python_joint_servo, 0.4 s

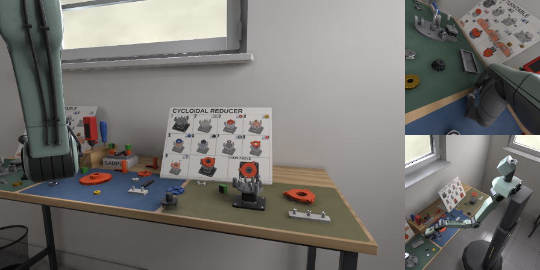R joints -56 16 88 -7 -68 10, 424 511 782, 0 0 -100, 69 72 0, 5, tips 22 37 129, 24 69 131, 8 52 89, -14 48 79. Torso joints 628. Base. Camera -147 -389 1096, 89 42 -17, 43 -90 -1
arm.servo_j([-0.983, 0.287, 1.535, -0.115, -1.185, 0.180])
arm.gripper.move(0.005)
arm.move_thumb(0.022, 0.037, 0.129)
arm.move_index(0.024, 0.069, 0.131)
arm.move_middle(0.008, 0.052, 0.089)
arm.move_ring(-0.014, 0.048, 0.079)
torso.move(0.628)
base.move(0.000, 0.000, 0.000)

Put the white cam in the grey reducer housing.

arm.servo_j([-0.983, 0.291, 1.563, -0.114, -1.217, 0.176])
arm.gripper.move(0.000)
arm.move_thumb(0.023, 0.043, 0.127)
arm.move_index(0.025, 0.065, 0.129)
arm.move_middle(0.008, 0.052, 0.082)
arm.move_ring(-0.014, 0.048, 0.073)
